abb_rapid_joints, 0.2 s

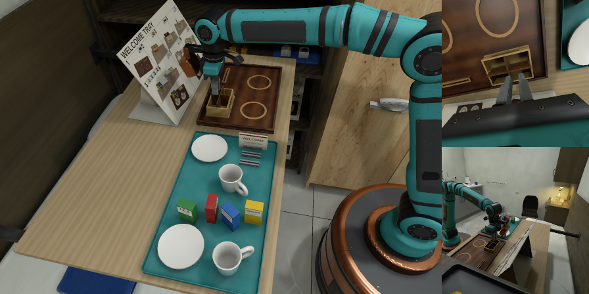R joints 11 16 84 0 79 -15, 806 -150 96, 0 0 -100, -6 100 0, 15. Camera 544 644 727, 20 -64 -74, -96 -27 -4
MoveAbsJ [11.4,16.1,84.3,0.0,79.5,-14.6], vmax, fine, tool0;
g_MoveTo 14.8;

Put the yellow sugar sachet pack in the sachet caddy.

MoveAbsJ [7.1,11.9,88.1,0.0,79.9,-10.4], vmax, fine, tool0;
g_MoveTo 38.8;
